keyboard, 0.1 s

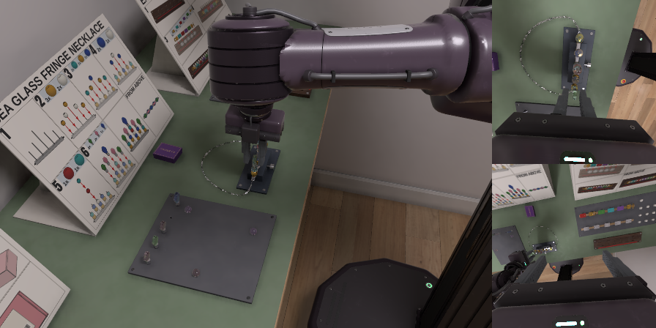R 9 363 981, 0 100 0, 35 0 94, 110. L 21 649 711, 0 100 0, 97 0 -26, 21. Camera 724, 0 68 73, 100 -1 0

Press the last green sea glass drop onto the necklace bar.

L> a2 r14 s2
